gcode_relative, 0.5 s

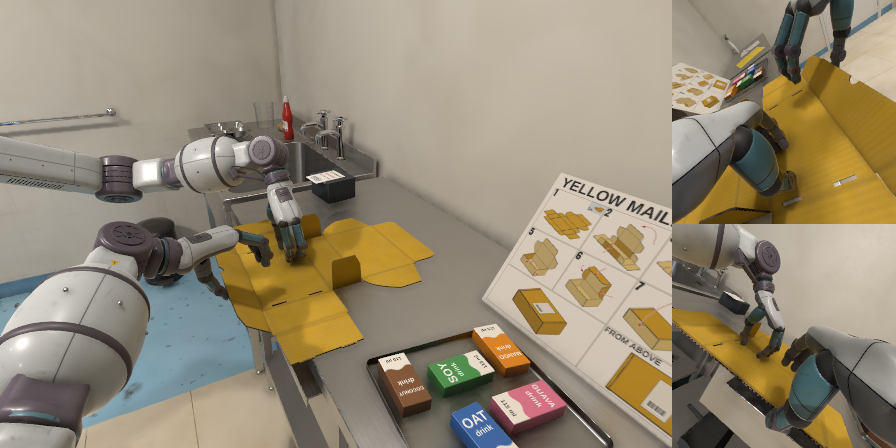R 665 -56 68, 45 12 -88, 85 23 47, 81, tips 22 3 153, 30 105 155, 6 105 154. L 797 70 23, 1 0 -100, -10 100 0, 42, tips 21 -27 153, 30 -89 154, 5 -90 155. Base. Camera 579 -737 523, 36 81 -46, 91 -41 -2

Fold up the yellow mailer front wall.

T1 G91 G1 X69.4 Y0.8 Z10.8 A-1.0 B4.0 C-0.2 S57.8
T1 M100 (thumb) -0.2 5.6 0.8
T2 G91 G1 X-0.4 Y0.3 Z-0.1 A0.0 B0.1 C0.1 S50.1
T2 M100 (thumb) -0.8 0.4 0.4
T2 M100 (index) -0.1 -1.3 0.2
T2 M100 (middle) 1.0 -0.2 -0.1
